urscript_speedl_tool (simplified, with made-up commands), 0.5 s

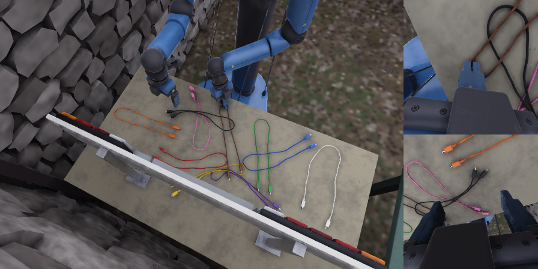R -185 837 501, 0 100 0, -81 0 59, 94. L 59 1021 556, 19 94 -29, -83 0 -56, 2. Base. Camera 1042, -5 93 37, 100 5 0

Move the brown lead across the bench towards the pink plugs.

right: speedl(in_tool([0.000, 0.000, 0.000, 0.00, 0.00, 0.00]), a=5)
right: rq_move(0)
left: speedl(in_tool([-0.003, 0.000, 0.005, 0.00, -0.01, -0.01]), a=5)
left: rq_move(185)
set_base([0.000, 0.000, 0.000])
